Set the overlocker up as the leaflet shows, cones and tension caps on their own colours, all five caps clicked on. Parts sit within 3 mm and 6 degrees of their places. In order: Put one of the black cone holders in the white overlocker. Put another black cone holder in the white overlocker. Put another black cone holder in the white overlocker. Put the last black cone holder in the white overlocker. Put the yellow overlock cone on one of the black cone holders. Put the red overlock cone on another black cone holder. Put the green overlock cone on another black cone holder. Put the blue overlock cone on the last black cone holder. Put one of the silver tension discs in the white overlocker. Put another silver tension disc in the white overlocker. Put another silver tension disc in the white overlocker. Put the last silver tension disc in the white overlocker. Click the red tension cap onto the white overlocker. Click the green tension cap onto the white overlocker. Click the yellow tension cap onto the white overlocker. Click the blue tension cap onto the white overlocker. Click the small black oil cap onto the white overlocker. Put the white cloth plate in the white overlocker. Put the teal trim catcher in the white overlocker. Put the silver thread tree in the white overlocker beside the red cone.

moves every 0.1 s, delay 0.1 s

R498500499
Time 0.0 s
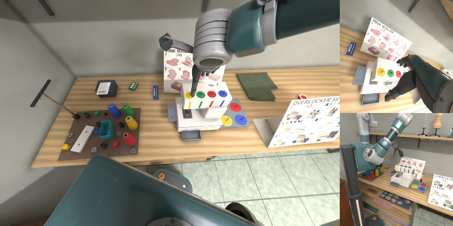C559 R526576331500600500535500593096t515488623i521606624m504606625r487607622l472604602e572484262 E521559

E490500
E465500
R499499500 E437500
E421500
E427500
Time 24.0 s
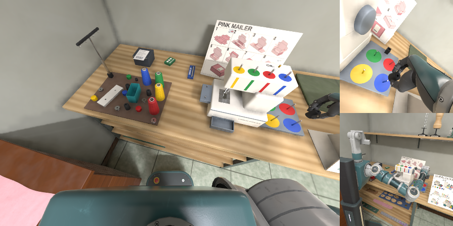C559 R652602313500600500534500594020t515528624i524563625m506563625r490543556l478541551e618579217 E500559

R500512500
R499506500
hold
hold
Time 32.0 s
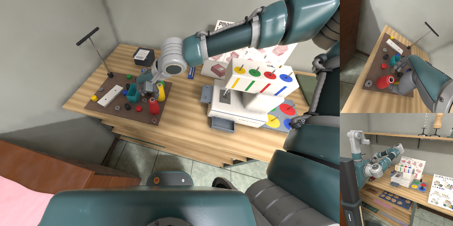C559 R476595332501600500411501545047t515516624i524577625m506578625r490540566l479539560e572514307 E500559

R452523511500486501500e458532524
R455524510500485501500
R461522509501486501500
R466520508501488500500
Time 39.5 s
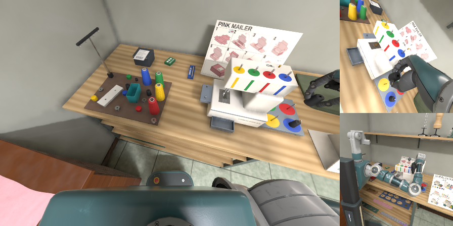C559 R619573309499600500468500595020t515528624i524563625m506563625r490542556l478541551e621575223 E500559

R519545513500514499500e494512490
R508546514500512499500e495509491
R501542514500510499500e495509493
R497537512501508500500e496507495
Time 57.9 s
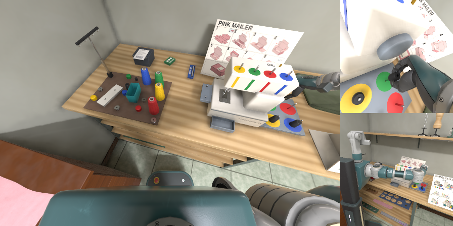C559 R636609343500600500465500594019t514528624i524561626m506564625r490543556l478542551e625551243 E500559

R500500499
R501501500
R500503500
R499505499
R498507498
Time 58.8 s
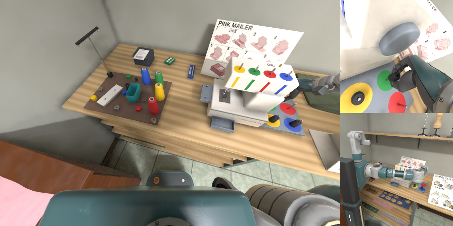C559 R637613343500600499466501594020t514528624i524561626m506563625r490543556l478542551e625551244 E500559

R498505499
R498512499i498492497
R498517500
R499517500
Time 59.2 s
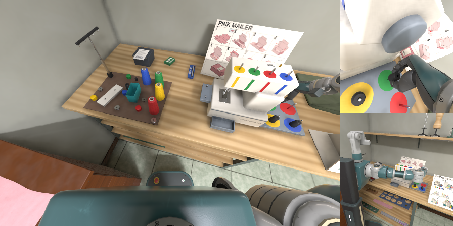C559 R637617343500600499466500594019t514528624i524560625m506563625r490543556l478542551e625551244 E500559

R499515499
R499512499
R498508499
R498505499
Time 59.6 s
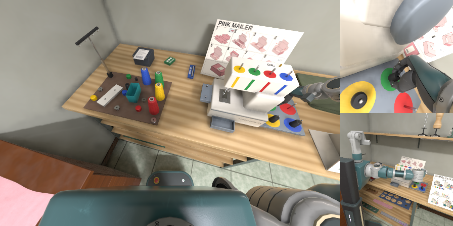C559 R637623343500600499466501594020t514527624i524560625m506563625r490543556l478542551e625552246 E500559

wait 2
R499501500t502510498i499495498m500497499
Rt501503500i500498500m500499500
Rt500499500i500501500m500501500
R499498499t500499500i500501500m500502500
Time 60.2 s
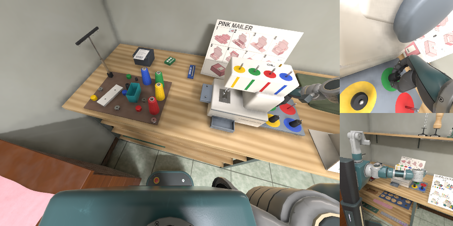C559 R637624343500600500466500594021t514526625i524560625m506563625r490543556l478542551e625552246 E500559

R500488499t500499500i500502500m500503500
R500474500t500499500i500503500m500503500
R502460502t500495499i500508500m500506500r500499501l500499501
R505451505t501491499i500514500m500511500r500497503l500499504
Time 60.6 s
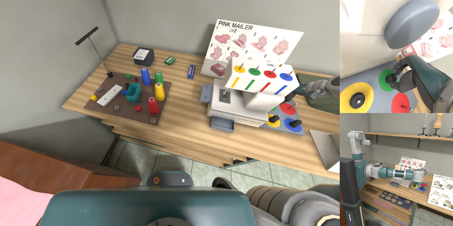C559 R637617343500600500465500594026t514524625i524563625m506566625r490543556l478542551e625552245 E500559

R507446507i500513500r500498506l500499503e499492509
R506444509t501496500l501499505e497490513
R503443509m500503500r500500503l501499504e497490515
R498444509r500500502l501499504e497490517
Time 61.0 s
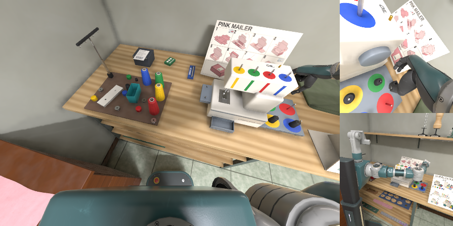C559 R640596347500600500466500594046t515516624i524577625m506576625r490540562l478540556e625550247 E500559

R490445510r500500502e496486517
R481448511r500500502e496486516
R470454511r500500502l500500501
R460462511r500500502
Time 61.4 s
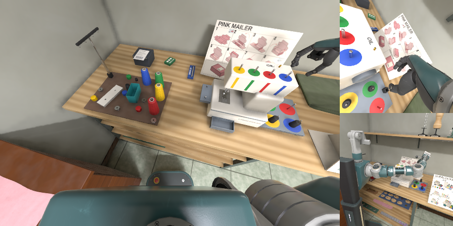C559 R636576351500600500465500594047t515516624i524577625m506578625r490540564l479539559e624544253 E500559

R452472510
R447480509
R444486508
R443490507
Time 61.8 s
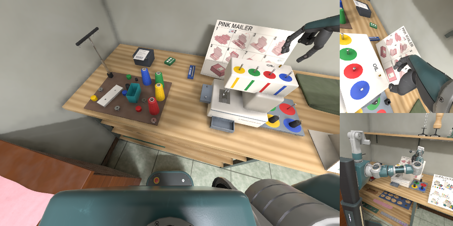C559 R615563356500600500465500594047t515516624i524577625m506578625r490540566l479539560e623541257 E500559

R443495506
R443498506e496493510
R442501505e495492512
R442502505e494492514
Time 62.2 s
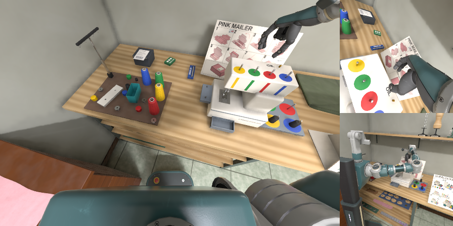C559 R592561359500600499465501594047t515516624i524577625m506578625r490540566l479539560e621539261 E500559

R443504504e492492518
R443506504
R443507504
R443508504
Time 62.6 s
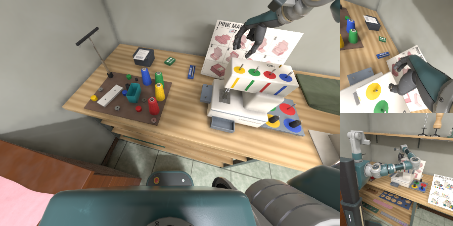C559 R571563361500600499465501594047t515516624i524577625m506578625r490540566l479539560e618535269 E500559

R444510503e485491525
R444512502e483489525
R444513502
R444515502
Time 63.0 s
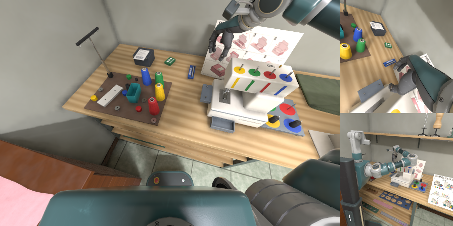C559 R545568363500600499465501594047t515516624i524577625m506578625r490540566l479539560e611531280 E500559

R445517502
R446517502
R446517502e470495530
R445517502e467495529
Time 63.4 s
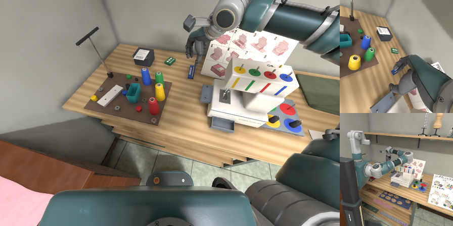C559 R523575364500600499465501594047t515516624i524577625m506578625r490540566l479539560e601529292 E500559

R445518502501500500500e464498529
R445518503e461502529
R446517504e459503527
R446519504e457505525
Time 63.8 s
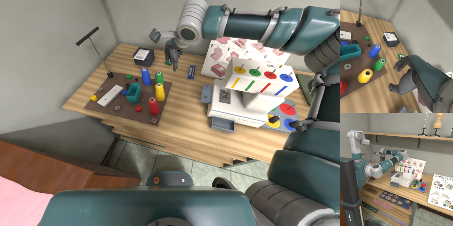C559 R500583366500600500465500594047t515516624i524577625m506578625r490540566l479539560e586527305 E500559

R447520505e456508523
R447521506e453510521
R448521507e453513518
R448522507e451514515
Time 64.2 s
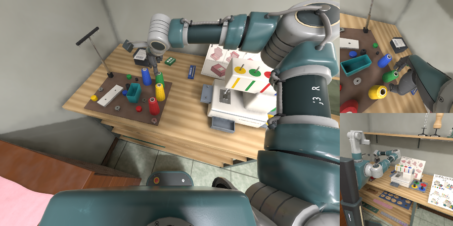C559 R481590368501600500465501594047t515516624i524577625m506578625r490540566l479539560e566530314 E500559

R449524508e450516512
R449524508
R451524508
R454523507
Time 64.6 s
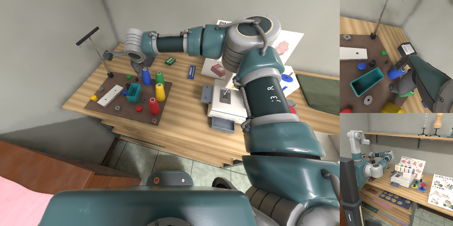C559 R457602372501600500465501594047t515516624i524577625m506578625r490540566l479539560e546536319 E500559

R460521507e460535500
R466518506
R474518505500501500500
R479515503
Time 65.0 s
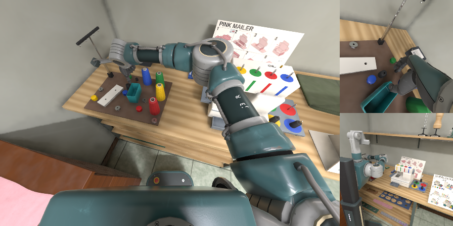C559 R441610375501600500465501594047t515516624i524577625m506578625r490540566l479539560e528548319 E500559

R486514501e485530495
R493511501501500501500e493530497
R499508500
hold
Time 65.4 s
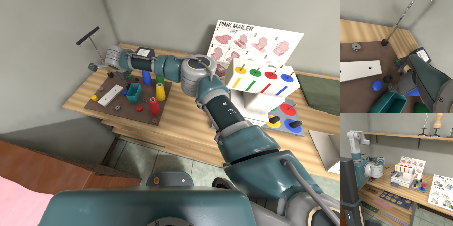C559 R436616376500600500466500594047t515516624i524577625m506578625r490540566l479539560e521558318 E500559

hold
R501499499
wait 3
R501500499
hold
hold
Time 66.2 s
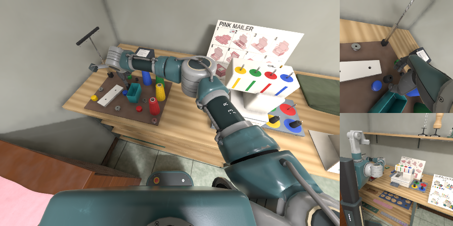C559 R437616376500600500466500594047t515516624i524577625m506578625r490540566l479539560e521559318 E500559

hold
R500507499t500505500i500495500m500496500
R500515500
R500521500i500495500m500496500e495518497
R500522500t500504500i500495500m500496500e496520496
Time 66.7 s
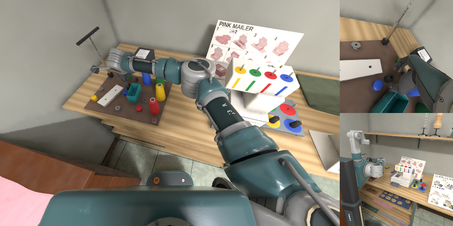C559 R437618376500600500466500594042t515518624i524575625m506576625r490540566l479539560e521561317 E500559

R500519498i500495500m500496500e497519496
R500512499500500500500t500503500i500495500m500496500e497511497
R500505499t500504500i500495500m500496500
Ri500495500m500496500
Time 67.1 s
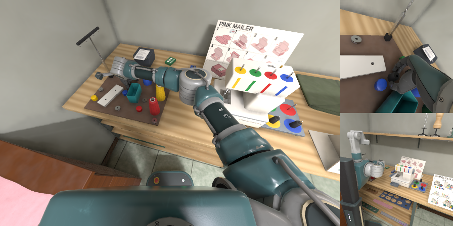C559 R437627376500600500466500594032t515523624i524569625m506571625r490540566l479539560e520567316 E500559

Rt500504500i500495500m500496500
Rt500504500i500495500m500496500
Rt500501500i500497500m500496501
Rt500499500i499500500m500496501
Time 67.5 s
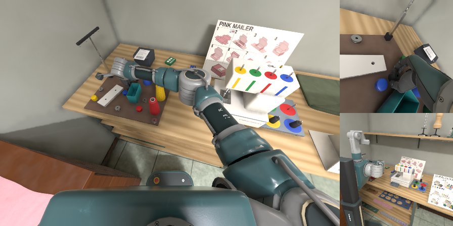C559 R436627376500600500466500594023t515526624i524563626m506565625r490540566l479539560e519567316 E500559

Rt500501500i499498500m500501500
Rt500508499i499496499m500499499l500500499
Rt501513497i499494498m500498498r500500497l501500497
Rt501513497i499494498m500495498
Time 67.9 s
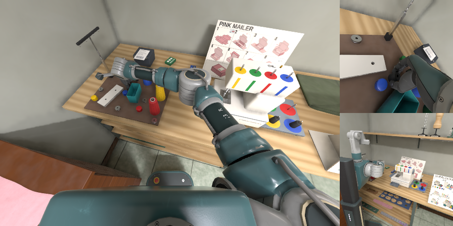C559 R437627376500600500466500594022t515526625i523562626m506564625r490540566l479539559e520567316 E500559

Rt501513497i499493498m500494498r500500497
Rt501512497i499492498r500500497l501500498
R500498499l500500498
R501488499t501513497r500500497l500500498
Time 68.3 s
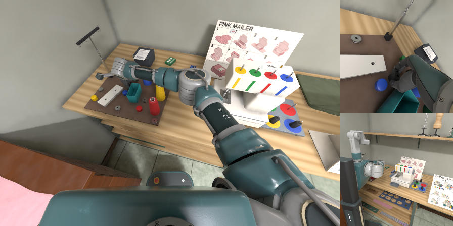C559 R437627376500600500466500594020t515528624i524561626m506563625r490540562l479539556e520567316 E500559

R502475498r500500497l500500498
R510462498l500501498
R519456497r500501497l500501498
R533457498t502514496l500501498e537476509
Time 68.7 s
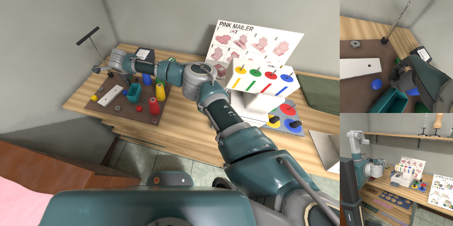C559 R438619376500600500466500594020t515528625i524561626m506563625r490540559l479539553e523563317 E500559

R543464497
R551470498500501500500
R553475499500502500500i499492497m499494497r499501499l500501499
R554479502499502500500
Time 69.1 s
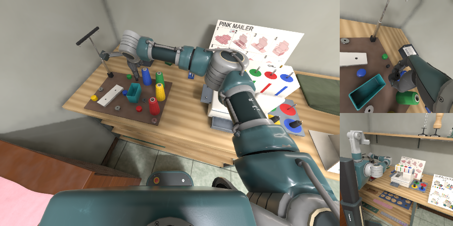C559 R457602375500600501467499594020t515528624i524561626m506564625r490541557l479541552e541555321 E500559

R555483504499503499500e545490495
R555487507500504499500m500494498r500502499
R555491509500504499500
R555493511500505500500
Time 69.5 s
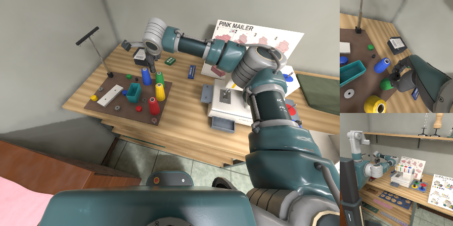C559 R480595378500600500471500596019t515528624i524561625m506563625r490542556l478541551e560551319 E500559

R556495512499506500500e537498487
R555497512499506500500e534499486
R555498511500506499500e531499486
R555499509500506499500e532501483
